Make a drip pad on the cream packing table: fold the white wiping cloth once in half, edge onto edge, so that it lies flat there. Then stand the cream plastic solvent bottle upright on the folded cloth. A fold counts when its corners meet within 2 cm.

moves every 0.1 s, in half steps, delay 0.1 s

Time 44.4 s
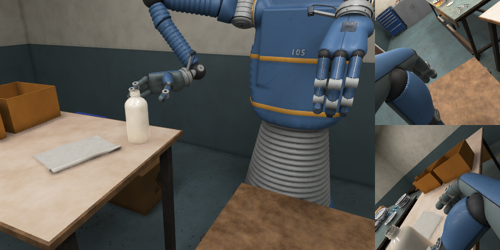C522 R458578526473529408404501529110t526507698i537643700m507643700r478644694e461479613 L597555435500600500550500587154t526517696i537333698m507332700r478331694e706424458

hold
hold
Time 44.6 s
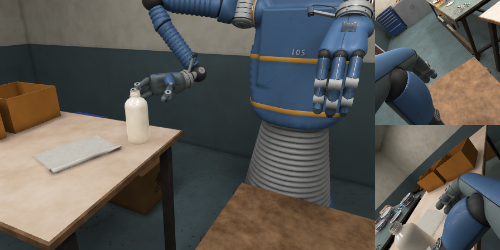C522 R460578526474526407404500527110t526507698i537643700m507643700r478644694e461481612 L597555435500600500550500587154t526517696i537333698m507332700r478331694e706424458

hold
hold
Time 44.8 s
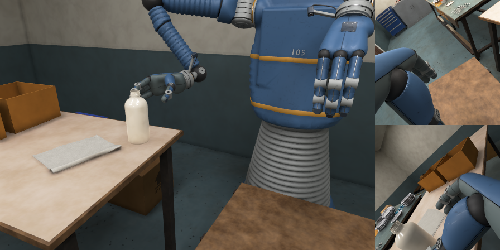C522 R460578525475526407404500526110t526507698i537643700m507643700r478644694e461481612 L597555435500600500550500587154t526517696i537333698m507332700r478331694e706424458

hold
R501498498
hold
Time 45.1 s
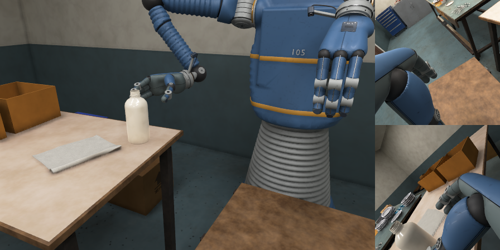C522 R460578525475526407404500526110t526507698i537643700m507643700r478644694e461481612 L597555435500600500550500587154t526517696i537333698m507332700r478331694e706424458

R501498498
hold
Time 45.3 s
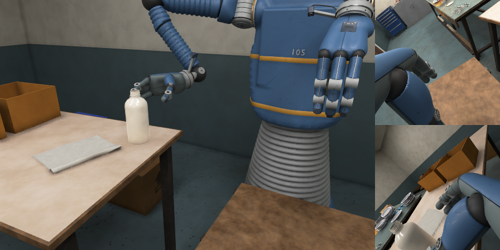C522 R460578525475526407404500526110t526507698i537643700m507643700r478644694e461481612 L597555435500600500550500587154t526517696i537333698m507332700r478331694e706424458

hold
R498498487
R495500469
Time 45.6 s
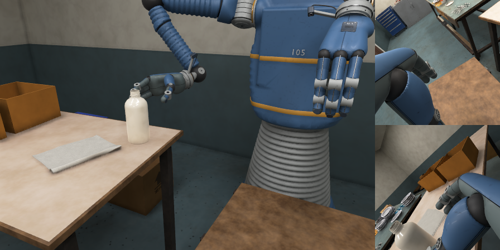C522 R460578525475526407404500526110t526507698i537643700m507643700r478644694e461481612 L597555435500600500550500587154t526517696i537333698m507332700r478331694e706424458

R488504439
R483506417
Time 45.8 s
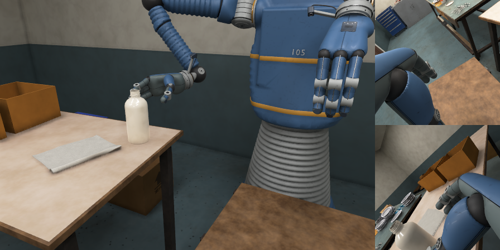C522 R459578524475526407404500526110t526507698i537643700m507643700r478644694e461481611 L597555435500600500550500587154t526517696i537333698m507332700r478331694e706424458

R479508398
R476508389
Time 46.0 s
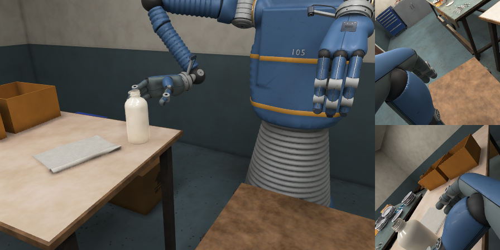C522 R458579517475526407404500526110t526507698i537643700m507643700r478644694e461482607 L597555435500600500550500587154t526517696i537333698m507332700r478331694e705424458

R478508389
R479506396
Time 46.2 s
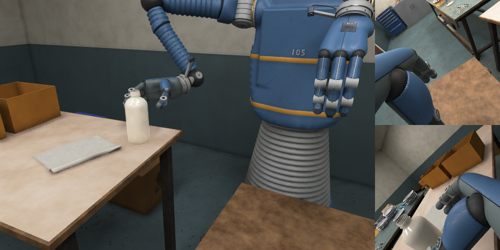C522 R456580509475526407404500526110t526507698i537643700m507643700r478644694e461483601 L597555435500600500550500587154t526517696i537333698m507332700r478331694e705424458

R485504419502498501500
R490500442
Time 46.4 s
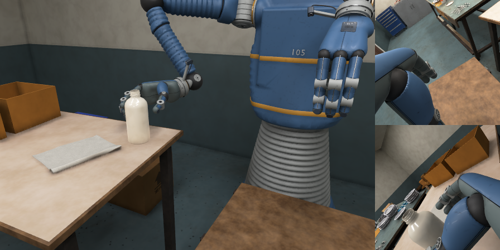C522 R454581500475526407404500526110t526507698i537643700m507643700r478644694e462483594 L597555435500600500550500587154t526517696i537333698m507332700r478331694e705424458

R495498469
hold
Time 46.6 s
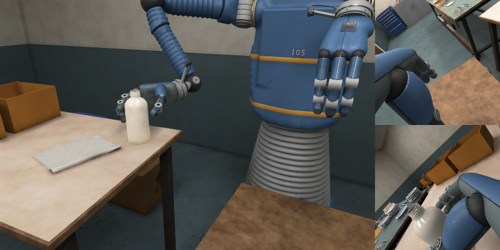C522 R452582494475526407403500526110t526507698i537643700m507643700r478644694e463484590 L597555435500600500550500587154t526517696i537333698m507332700r478331694e705424458

hold
hold
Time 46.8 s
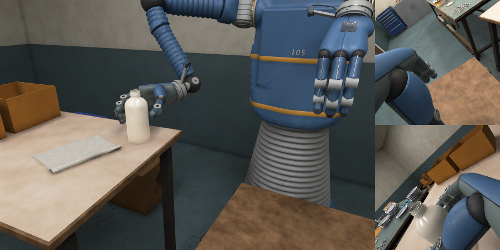C522 R452582492475526407403500526110t526507698i537643700m507643700r478644694e463483589 L597555435500600500550500587154t526517696i537333698m507332700r478331694e706424458

hold
hold
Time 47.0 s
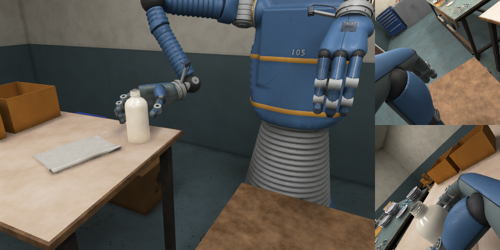C522 R452582492475526407403500526110t526507698i537643700m507643700r478644694e463483589 L597555435500600500550500587154t526517696i537333698m507332700r478331694e706424458

hold
hold
R503496503
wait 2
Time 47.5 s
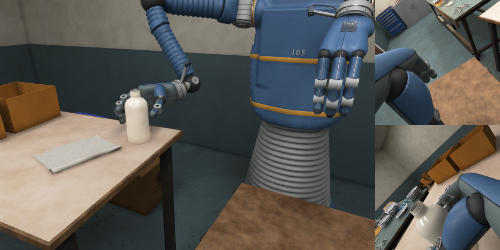C522 R452582492475526407403500526110t526507698i537643700m507643700r478644694e463483589 L597555435500600500550500587154t526517696i537333698m507332700r478331694e706424458

hold
R502496501
hold
Rt500502500i500497500m500496500r500496500
Rt500510500i500489500m500488500r500488500
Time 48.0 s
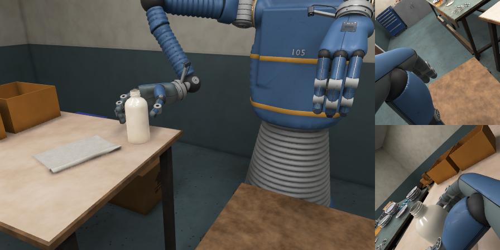C522 R452582492475526407403500526110t526507698i537643700m507643700r478644694e463483589 L597555435500600500550500587154t526517696i537333698m507332700r478331694e706424458

Ri500489500m500488500r500488500
Rt500510500i500489500m500488500r500488500
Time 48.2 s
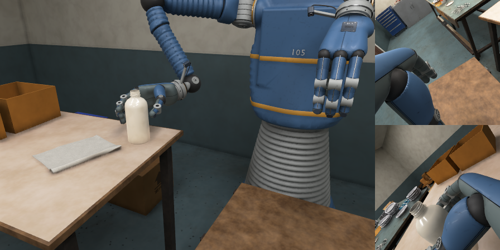C522 R452582492475526407403500526102t526510698i537638700m507638700r478639694e463483589 L597555435500600500550500587154t526517696i537333698m507332700r478331694e706424458

Rt500509500i500489500m500489500r500489500
Rt500509500i500495500m500494500r500495500
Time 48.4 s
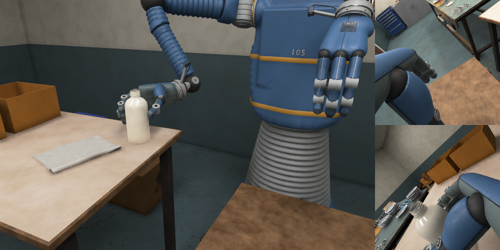C522 R452582492475526407403500526087t526517698i537631700m507630700r478630694e463483589 L597555435500600500550500587154t526517696i537333698m507332700r478331694e706424458

Rt500508500i500495500m500500499r500496500
Rt500501499i500499499m500499499r500496500
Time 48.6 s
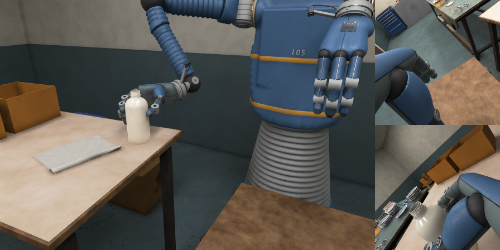C522 R452582492475526407403500526078t526521698i537625700m507625700r478625694e463483589 L597555435500600500550500587154t526517696i537333698m507332700r478331694e706424458

Rt500505499i500496499m500497499
Rt501510499i500494499m500495499r500498500
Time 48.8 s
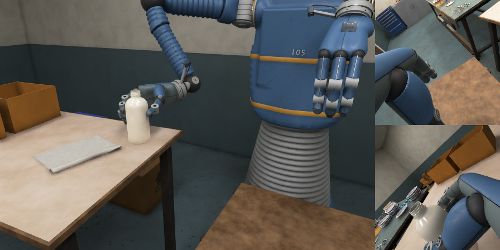C522 R452582492475526407403500526078t526521698i537625700m507626699r478624694e463483589 L597555435500600500550500587154t526517696i537333698m507332700r478331694e706424458

hold
Rt500514499i500493500m500494500r500498500
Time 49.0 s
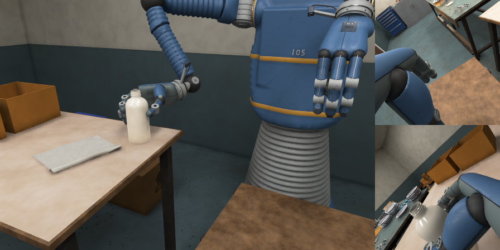C522 R452582492475526407403500526077t527521698i537623699m507624699r478623694e463483589 L597555435500600500550500587154t526517696i537333698m507332700r478331694e706424458

hold
Ri500493500
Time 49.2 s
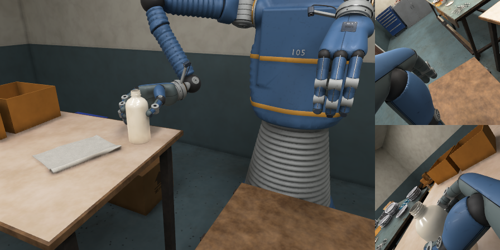C522 R452582492475526407403500526076t527522698i537623699m507624699r478623694e463483589 L597555435500600500550500587154t526517696i537333698m507332700r478331694e706424458

hold
Rr500498499
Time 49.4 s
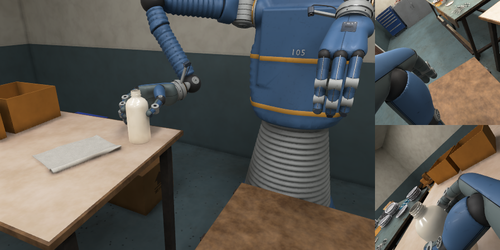C522 R452582492475526407403500526075t527521698i537622700m507623700r478622694e463483589 L597555435500600500550500587154t526517696i537333698m507332700r478331694e706424458

hold
hold
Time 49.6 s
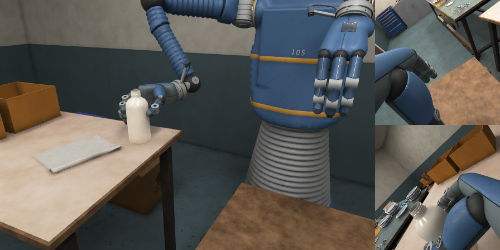C522 R452582492475526407403500526075t527521698i537622700m507623700r478622694e463483589 L597555435500600500550500587154t526517696i537333698m507332700r478331694e706424458

hold
hold
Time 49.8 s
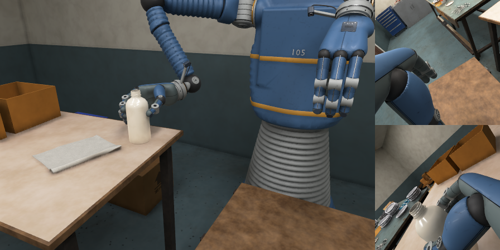C522 R452582492475526407403500526075t527521698i537622700m507623700r478622693e463483589 L597555435500600500550500587154t526517696i537333698m507332700r478331694e706424458

hold
hold
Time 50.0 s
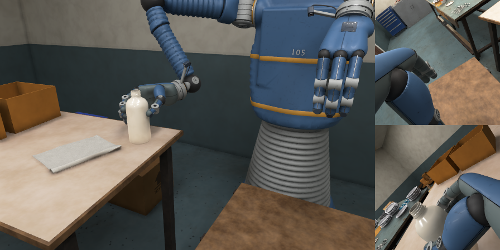C522 R452582492475526407403500526075t527521698i537622700m507623700r478622693e463483589 L597555435500600500550500587154t526517696i537333698m507332700r478331694e705424458

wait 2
R502482501
R500466500
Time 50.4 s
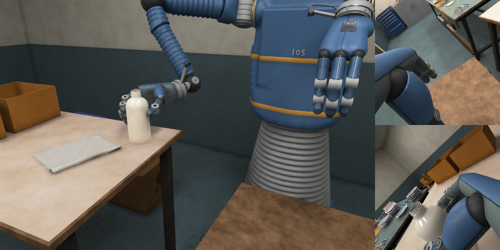C522 R452582492475526407403500526075t527521698i537622700m507623700r478622693e463483589 L597555435500600500550500587154t526517696i537333698m507332700r478331694e705424458

R487442494500502500500
R471424486498504499500
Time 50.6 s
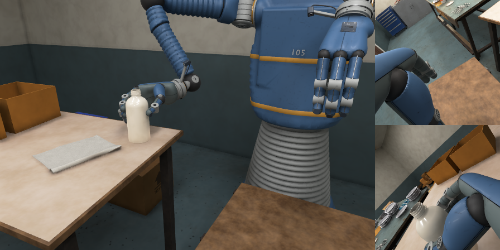C522 R452580492475526407403500526075t525521698i537622700m506623700r478622693e463482590 L597555435500600500550500587154t526517696i537333698m507332700r478331694e706424458

R439432474499510502500
R412454460499512502500
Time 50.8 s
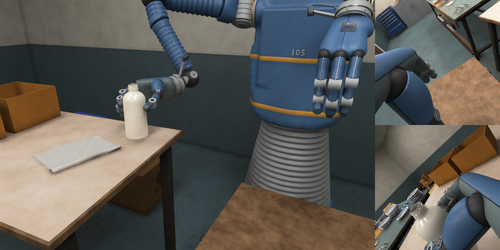C522 R449574491474526407404500527075t525521698i537622700m506623700r478622693e463478593 L597555435500600500550500587154t526517696i537333698m507332700r478331694e706424458

R390478451499516502500
R379490445499516502500
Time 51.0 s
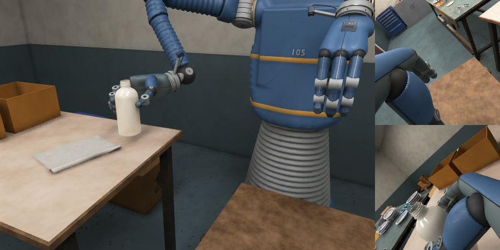C522 R442571488471526408405500530075t525521698i537622700m506623700r478622693e464475594 L597555435500600500550500587154t526517696i537333698m507332700r478331694e706424458

R378494447500516500500
R380494450500518500500
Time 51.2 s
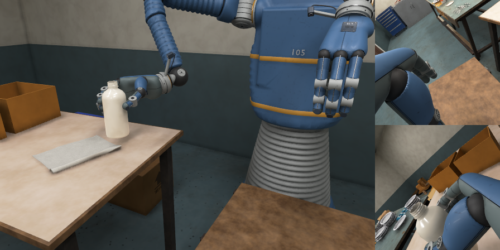C522 R431572483467526409406500534075t525521698i537622700m506623700r478622693e464475593 L597555435500600500550500587154t526517696i537333698m507332700r478331694e706424458

R382492450500518500500
R385494452502518501500
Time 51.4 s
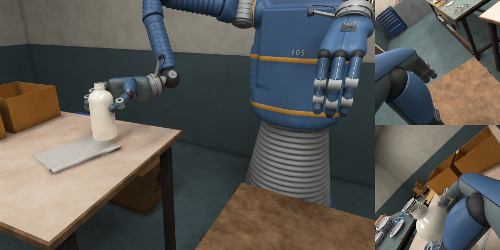C522 R421572479464526410407500538075t525521698i537622700m506623700r478622693e464475590 L597555435500600500550500587154t526517696i537333698m507332700r478331694e706424458

R396500457502516501500
R415508464502514501500
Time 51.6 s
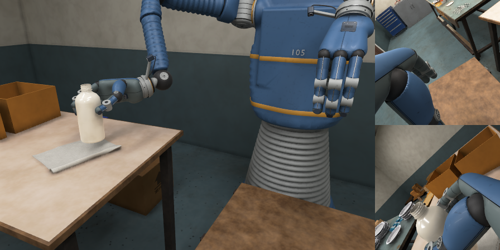C522 R411572475460526412409500542075t525521698i537622700m506623700r478622693e465476587 L597555435500600500550500587154t526517696i537333698m507332700r478331694e706424458

R440516476
R463522484
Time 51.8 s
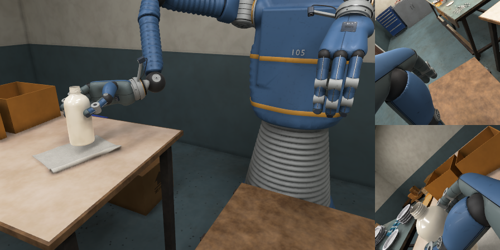C522 R404573472457526414411500545075t525521698i537622700m506623700r478622693e466478583 L597555435500600500550500587154t526517696i537333698m507332700r478331694e706424458

R482526492t503513499r500499500
R494530498499504502500
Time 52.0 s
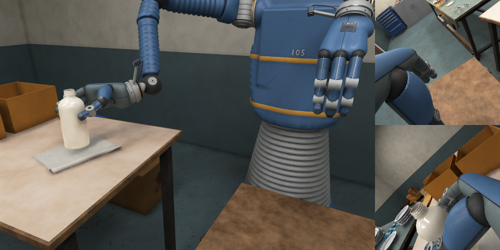C522 R401575470456526414411500546075t525521698i537622700m506623700r478622693e466480581 L597555435500600500550500587154t526517696i537333698m507332700r478331694e706424458

R501530503
R504526501
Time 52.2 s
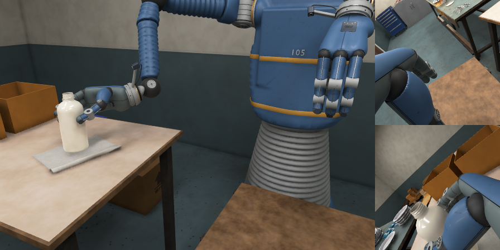C522 R400578470455526414412500547075t526522698i537622700m506623700r478622694e466482579 L597555435500600500550500587154t526517696i537333698m507332700r478331694e706424458

R504518501
hold
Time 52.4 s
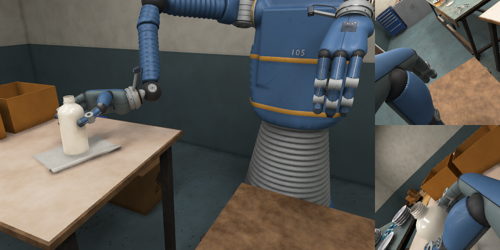C522 R400581470454525415412500547075t526522698i537622700m506623700r478622694e466484577 L597555435500600500550500587154t526517696i537333698m507332700r478331694e706424458

hold
hold
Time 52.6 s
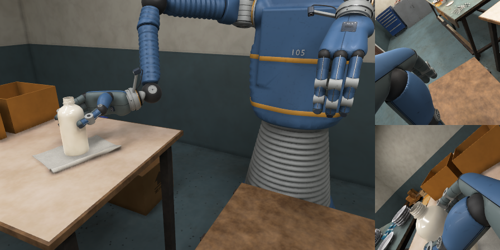C522 R400581470454525415412500547075t527522698i537622700m506623700r478622693e467485576 L597555435500600500550500587154t526517696i537333698m507332700r478331694e706424458

hold
hold
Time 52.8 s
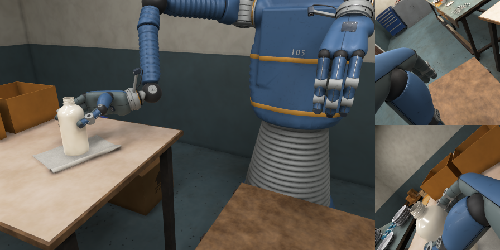C522 R400581470454525415412500547075t527522698i537622700m506623700r478622693e467485576 L597555435500600500550500587154t526517696i537333698m507332700r478331694e706424458

R504498501501500498500t500506500i500497500m500498500
Rt499500500i499500500m499500500r500501500
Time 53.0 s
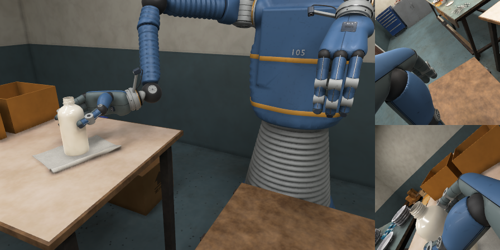C522 R400581470454525415412500547075t527522698i537622700m506623700r478622693e467485576 L597555435500600500550500587154t526517696i537333698m507332700r478331694e706424458

Rt500498500i500501500m500502500r500502500
Rt500498500i500503500m500503500r500503500
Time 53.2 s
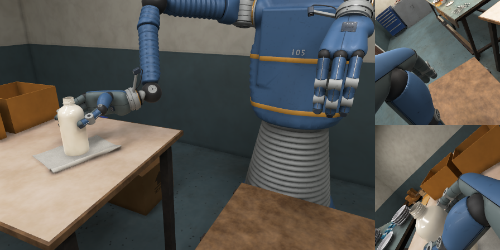C522 R400581470454526415412500547077t527520698i537623700m506624700r478623693e467485576 L597555435500600500550500587154t526517696i537333698m507332700r478331694e706424458

Rt500497500i500504500m500504500r500504500
R501496503t500493500i500510500m500509500r500510500
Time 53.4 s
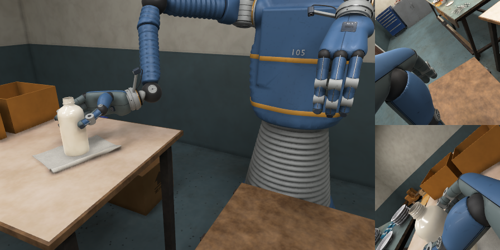C522 R400582470454526415412500547081t527519698i537625700m506626700r478625693e467485576 L597555435500600500550500587154t526517696i537333698m507332700r478331694e706424458

Rt500485499i500517499m501516499r500517500
Rt500483499i500520499m501519499r500520500
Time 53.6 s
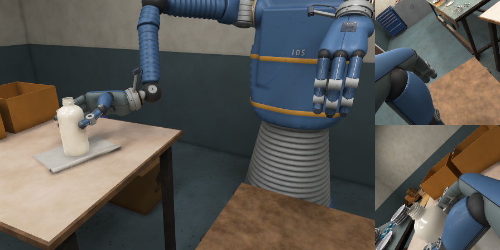C522 R400582470454526415412500547091t527514698i537631700m506631700r478631694e467485576 L597555435500600500550500587154t526517696i537333698m507332700r478331694e706424458

Rt500490500r500514500
Ri500506500
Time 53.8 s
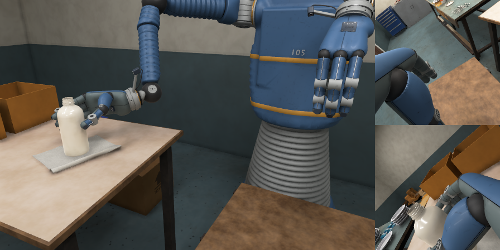C522 R400582470454526415412500547116t527502698i537645700m507645699r478645694e466485576 L597555435500600500550500587154t526517696i537333698m507332700r478331694e706424458

hold
hold
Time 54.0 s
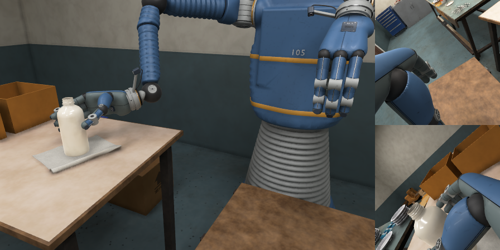C522 R400582470454526415412500547121t527501698i537648699m507648699r478648694e466485576 L597555435500600500550500587154t526517696i537333698m507332700r478331694e706424458

hold
hold
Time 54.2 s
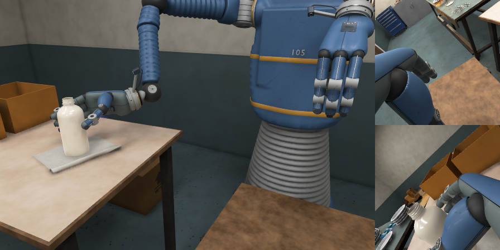C522 R400582470454526415412500547121t527501698i537648700m507648699r478648694e466485576 L597555435500600500550500587154t526517696i537333698m507332700r478331694e706424458

R506494506
R511492516
